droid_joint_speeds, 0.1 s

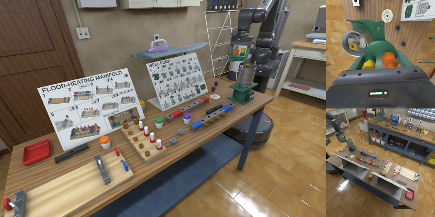R joints -7 37 73 0 69 12, 606 5 1040, 0 0 -100, -8 -100 0, 90. Torso joints 485. Base. Camera 1655 383 1297, -59 -61 -52, -70 71 -4

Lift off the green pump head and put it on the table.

[0.20, 0.19, 0.31, 0.02, -0.52, -0.46, 0.27, 0.000, 0.000, 0.000, 0.00]
